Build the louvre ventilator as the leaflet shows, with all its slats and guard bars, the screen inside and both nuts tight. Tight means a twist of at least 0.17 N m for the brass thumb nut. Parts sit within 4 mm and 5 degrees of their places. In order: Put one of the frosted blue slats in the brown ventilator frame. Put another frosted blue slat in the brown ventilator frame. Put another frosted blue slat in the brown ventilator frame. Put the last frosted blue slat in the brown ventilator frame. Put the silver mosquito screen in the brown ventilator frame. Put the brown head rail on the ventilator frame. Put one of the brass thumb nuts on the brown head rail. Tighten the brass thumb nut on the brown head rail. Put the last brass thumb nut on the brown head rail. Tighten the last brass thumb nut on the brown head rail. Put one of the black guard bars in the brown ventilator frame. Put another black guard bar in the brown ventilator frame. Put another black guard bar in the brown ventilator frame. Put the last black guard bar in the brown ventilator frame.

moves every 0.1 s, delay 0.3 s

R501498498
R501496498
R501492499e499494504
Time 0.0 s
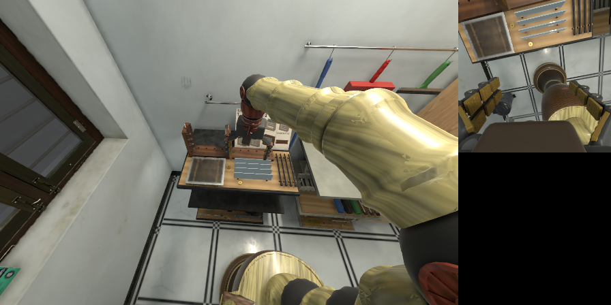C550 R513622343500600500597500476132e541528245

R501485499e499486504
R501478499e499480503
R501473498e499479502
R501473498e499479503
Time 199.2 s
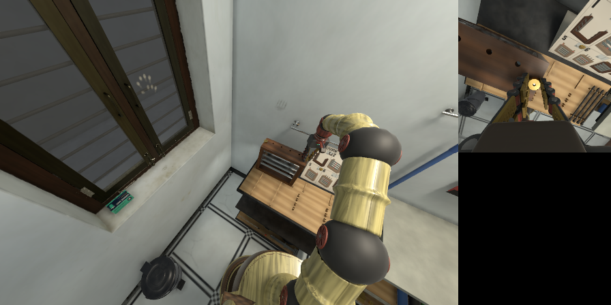C550 R616688390500600501599500487022e578569304

hold
R499498499500505500500
R499498499500508500500
R499498499501506500500
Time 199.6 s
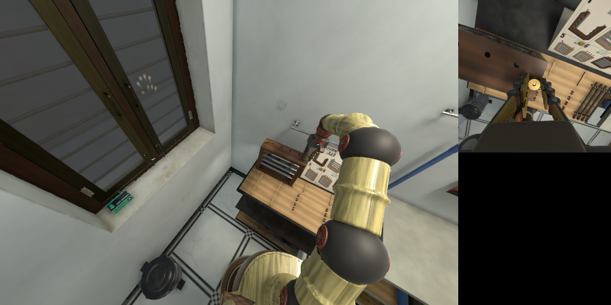C550 R616688390500600500598500480022e578569304

hold
hold
R499498499500505500500
R499498499500508500500
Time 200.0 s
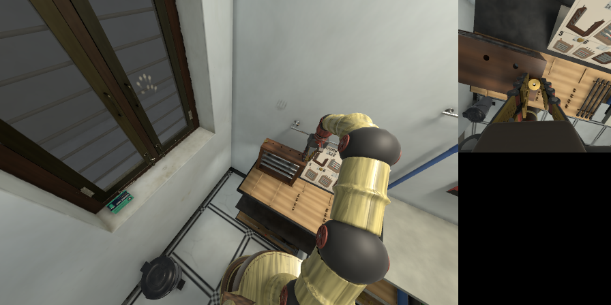C550 R616688390500600500596500473022e578569304

hold
hold
R499498499500501500500
hold
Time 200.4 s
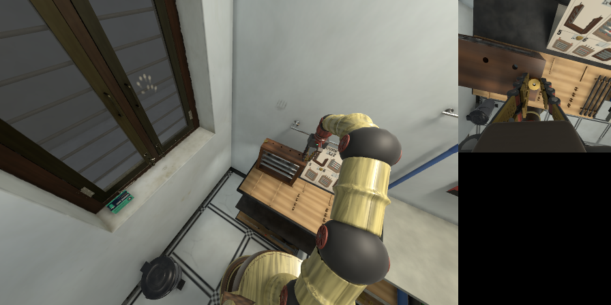C550 R616688390500600501595500468022e578568304

hold
R499498499500504500500
R499498499500508500500
hold
hold
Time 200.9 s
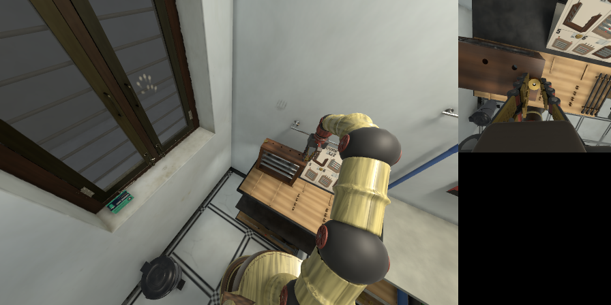C550 R616688390500600500594500466022e578569304

R499498499501501500500
hold
hold
hold
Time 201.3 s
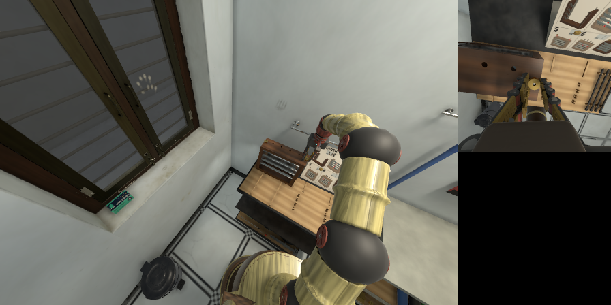C550 R615688390500600500592500460022e578569304

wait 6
R499498499500504500500
R499498499500510500500
R500498499500514500500
R500498499500516500500
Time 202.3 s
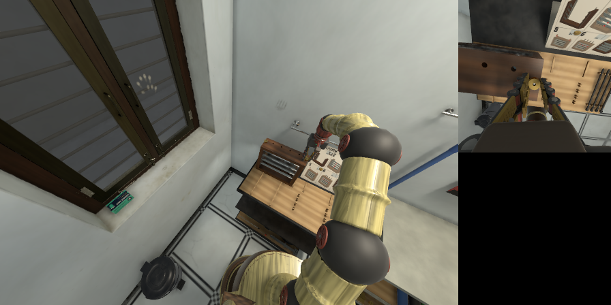C550 R615688390500600501591500459022e578568304

R500498499500517500500
R500498499501517500500
R500498498500500500500
hold
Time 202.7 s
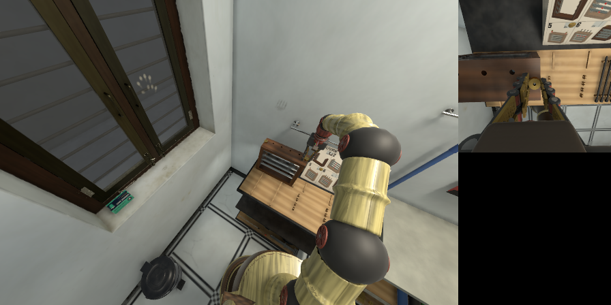C550 R616688390500600500582500442022e578569304

hold
R500498499
hold
R500498498500500500514
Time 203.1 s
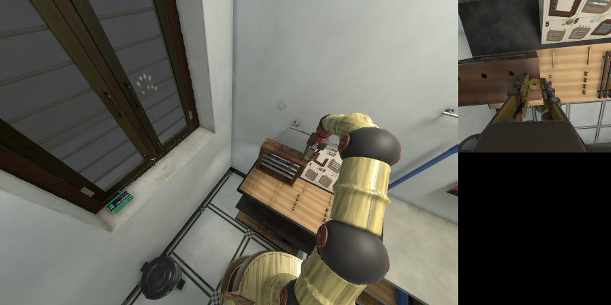C550 R615688389499600500580500439022e578569304

R500498498500500500513
hold
hold
hold
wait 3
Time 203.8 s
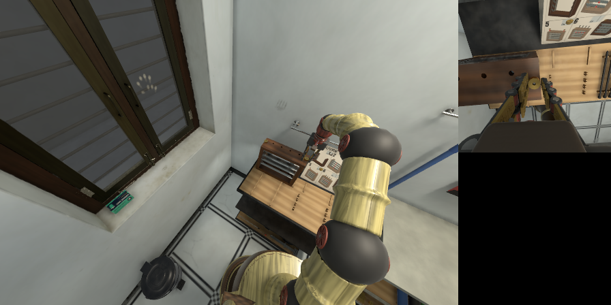C550 R615688389499600500580500439030e578568304

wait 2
R499499499500499500500
R500499499500498500500
hold
R500498499
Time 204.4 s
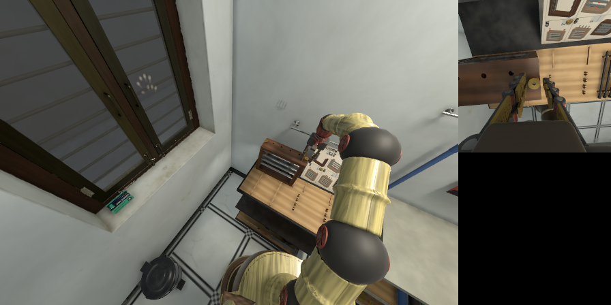C550 R615688389499600500580500440035e578568304

hold
hold
R499498499500500500465
hold
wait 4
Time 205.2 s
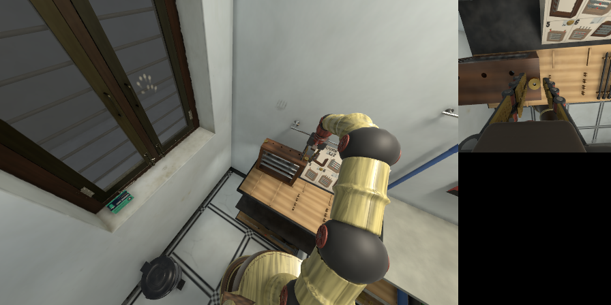C550 R615688390499600500581500441035e578569304

hold
hold
hold
hold
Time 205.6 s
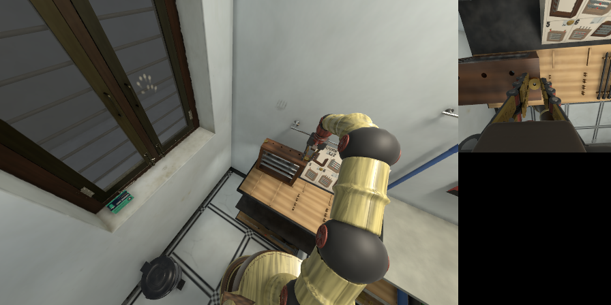C550 R615688390499600499581500441023e578569304

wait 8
R500498499501501500500
R500498499501505500500
R500498499500509500500
R500498499500510500500
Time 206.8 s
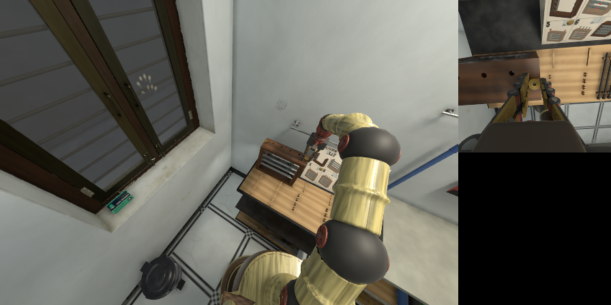C550 R615688389499600500581500441022e578569304

R500499499500498500500
hold
hold
hold
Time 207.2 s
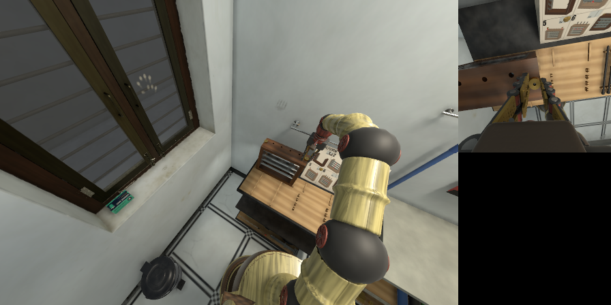C550 R615688390499600500575500434022e578569304

hold
R500498499501499500514
R500498499501500500513
R500498499500500500500
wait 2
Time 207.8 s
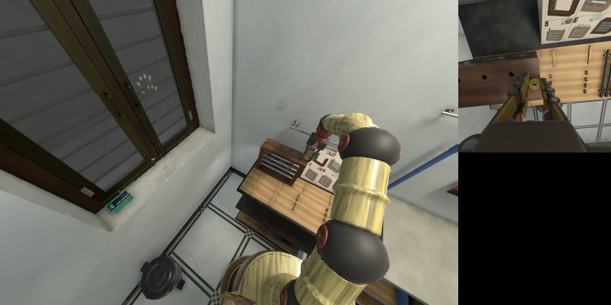C550 R615688390499600500578501438022e578569304

hold
hold
hold
hold
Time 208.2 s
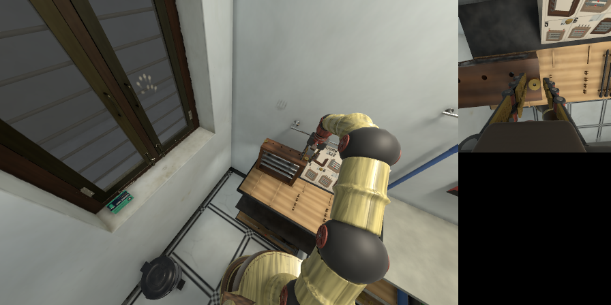C550 R615688390499600500578500438035e578569304

hold
R499494499e501501505
R499486498e501493505
R500477499e501485504
R500472498e501482504
R500471499e501482504
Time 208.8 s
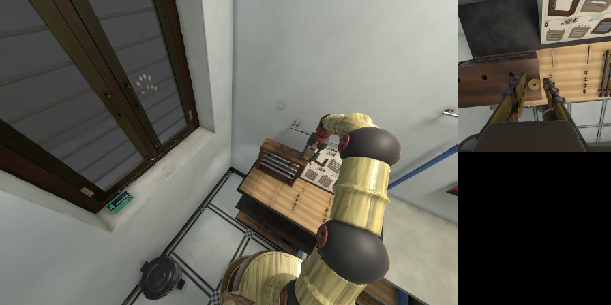C550 R615688389499600500578500438035e578569304

R499474499e501483505
R499476499e502484505
R499479499e502485506
R500477498e502484505
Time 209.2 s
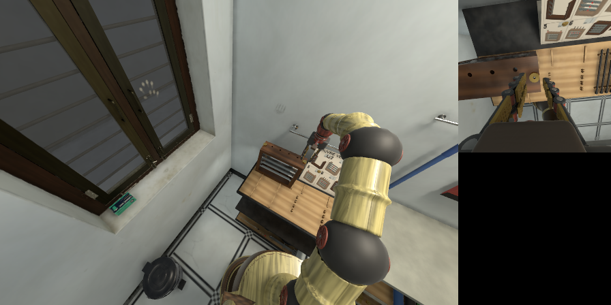C550 R615686389499600500578500438035e578568303

R500477498e502484505
R500480498e502486506
R499488499e502492507
hold
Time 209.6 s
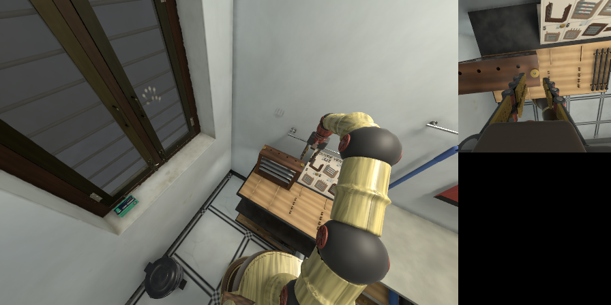C550 R615686389499600500578500438035e578568303

hold
hold
R500497498
hold
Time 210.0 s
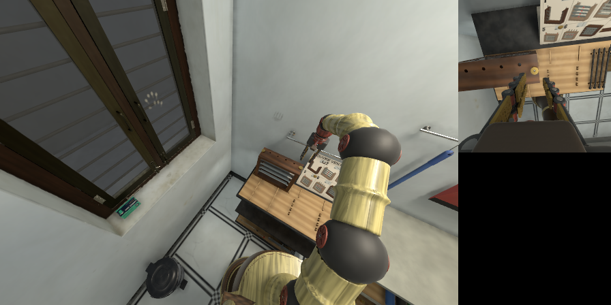C550 R615688390499600500578500438035e578569304

R502500492500500500486
R506504481
R511509465501499500500
R516514449
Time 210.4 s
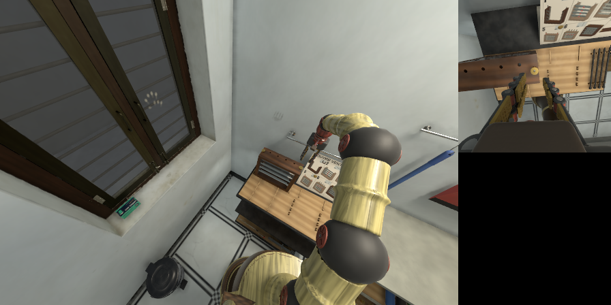C550 R615688389499600500578500438035e578568304

R520517439500499500500
R522519436
R521520436500499500500
R521522437
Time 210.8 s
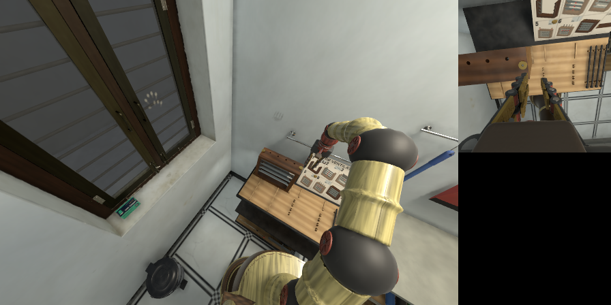C551 R620692376499600501579501438022e580564296

R521523438499498499500
R521526440
R521531442
R521536445499499500500
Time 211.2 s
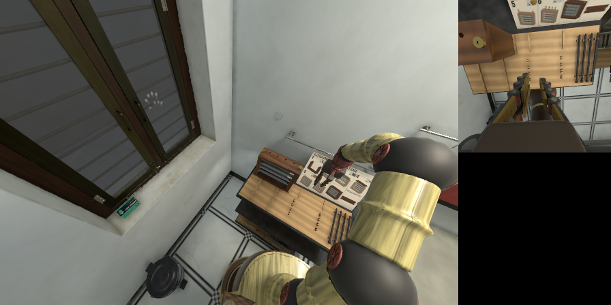C550 R628701351499600502579502439021e584560286

R522541448
R522544452500499499500
R522546453500499499500
R522546454499499499500
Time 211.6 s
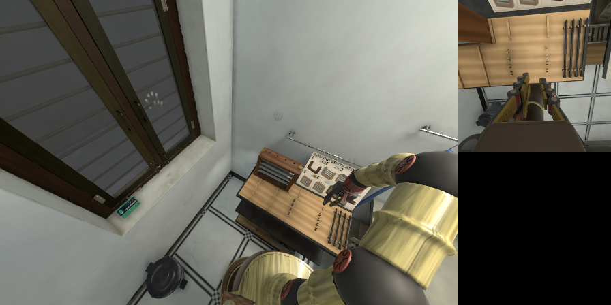C550 R638715327499600501581501441021e593563279

R521548455499499499500
R520549457500499499500
R517553464500499499500
R512556475
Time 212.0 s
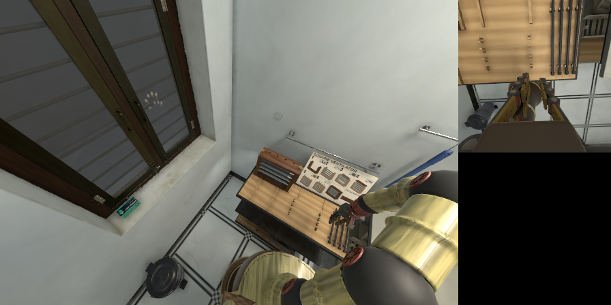C550 R647734307499600501582502442021e606574275

R505552486
R502540495
R500524500
R498509500
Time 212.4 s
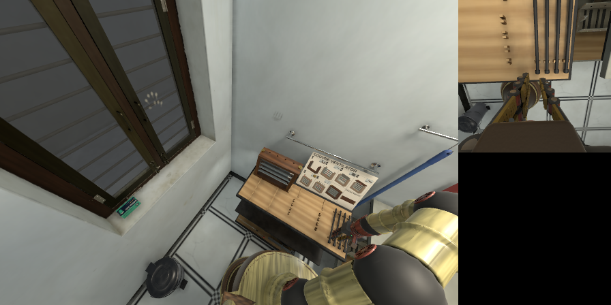C550 R654757293498600501582502443021e620591272

R498500499
hold
hold
hold
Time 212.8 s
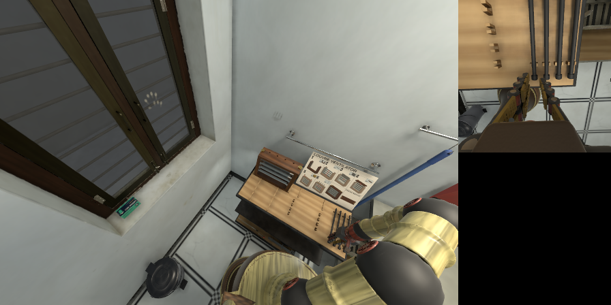C550 R654769291499600501582501443021e624601273

hold
R499499501
R499499501
hold
